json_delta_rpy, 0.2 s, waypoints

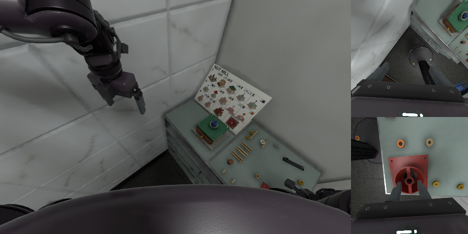R 95 -475 100, 0 1 -100, 67 -74 -1, 42. L 393 148 441, 0 0 -100, -34 -94 0, 110. Base. Camera 125 -5 747, 58 -2 -82, -4 -100 0

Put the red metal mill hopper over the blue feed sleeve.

{"right": {"position": {"x": 0.9, "y": 1.9, "z": -19.1}, "rotation": {"roll": 0.0, "pitch": 0.1, "yaw": 0.0}}, "left": {"position": {"x": -0.1, "y": -0.1, "z": 0.0}}, "base": {"forward": 0.1, "left": 0.0, "turn_left": 0.0}}
